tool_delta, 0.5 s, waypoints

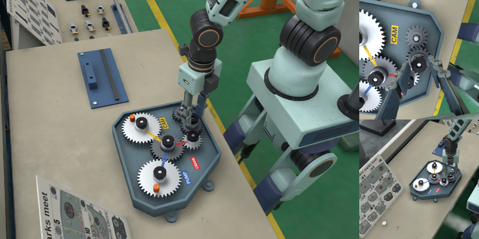R 90 727 653, 0 100 0, 71 -1 70, 40. Base. Camera 828, 5 75 65, 100 -7 0

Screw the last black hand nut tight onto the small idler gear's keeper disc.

R500500500500500500478
